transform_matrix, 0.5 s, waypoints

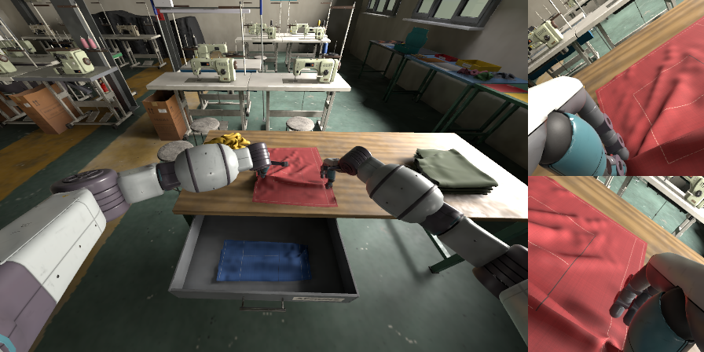R 785 -308 840, 0 0 -100, 100 0 0, 50, tips 21 22 153, 30 93 155, 6 93 155. L 794 4 881, 10 1 -100, -100 -1 -10, 0, tips 19 -49 153, 29 -63 155, 3 -60 154. Base. Head 0 45. Camera 183 0 1472, 71 0 -71, 0 -100 0
right matrix: 0.004 1.000 -0.005 0.785 1.000 -0.004 0.000 -0.308 0.000 -0.005 -1.000 0.840; gripper: 0.050; thumb: 0.021 0.022 0.153; index: 0.030 0.093 0.155; middle: 0.006 0.093 0.155
left matrix: 0.015 -0.995 0.096 0.794 -1.000 -0.014 0.008 0.004 -0.006 -0.096 -0.995 0.881; gripper: 0.000; thumb: 0.019 -0.049 0.153; index: 0.029 -0.063 0.155; middle: 0.003 -0.060 0.154
base: 0.000 0.000 0.000
head: 0.000 0.786

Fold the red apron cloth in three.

right matrix: 0.004 1.000 -0.003 0.786 1.000 -0.004 0.000 -0.308 -0.001 -0.003 -1.000 0.817
left matrix: 0.015 -0.995 0.097 0.794 -1.000 -0.014 0.008 0.004 -0.006 -0.097 -0.995 0.881; thumb: 0.027 -0.086 0.135; index: 0.029 -0.038 0.142; middle: 0.007 -0.049 0.147
